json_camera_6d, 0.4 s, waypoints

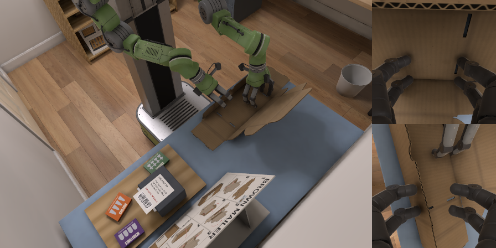R 152 -92 1075, 68 52 52, 36 38 -85, 44, tips 19 -30 131, 18 30 131, -18 30 130, -18 -28 131. L 299 -110 1115, 22 65 72, 74 -60 31, 70, tips 18 42 146, 18 -43 146, -18 -43 147, -18 43 147. Base. Camera 939, -9 -52 -85
{"right": {"position": [0.152, -0.092, 1.075], "rotation": [0.638, -0.766, -0.073, 0.359, 0.380, -0.852], "gripper": 0.044, "thumb": [0.019, -0.030, 0.131], "index": [0.018, 0.030, 0.131], "middle": [-0.018, 0.030, 0.130], "ring": [-0.018, -0.028, 0.131]}, "left": {"position": [0.299, -0.110, 1.115], "rotation": [-0.637, -0.467, 0.613, 0.739, -0.597, 0.313], "gripper": 0.070, "thumb": [0.018, 0.042, 0.146], "index": [0.018, -0.043, 0.146], "middle": [-0.018, -0.043, 0.147], "ring": [-0.018, 0.043, 0.147]}, "base": [0.000, 0.000, 0.000]}

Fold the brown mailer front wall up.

{"right": {"position": [0.116, -0.094, 1.054], "rotation": [0.702, -0.703, 0.113, 0.587, 0.482, -0.650], "gripper": 0.044, "thumb": [0.019, -0.030, 0.131], "index": [0.018, 0.030, 0.131], "middle": [-0.018, 0.030, 0.131], "ring": [-0.018, -0.029, 0.130]}, "left": {"position": [0.299, -0.105, 1.129], "rotation": [-0.632, -0.473, 0.614, 0.738, -0.609, 0.290], "gripper": 0.078, "thumb": [0.018, 0.042, 0.147], "index": [0.018, -0.052, 0.148], "middle": [-0.018, -0.043, 0.147], "ring": [-0.018, 0.043, 0.147]}, "base": [0.000, 0.000, 0.000]}
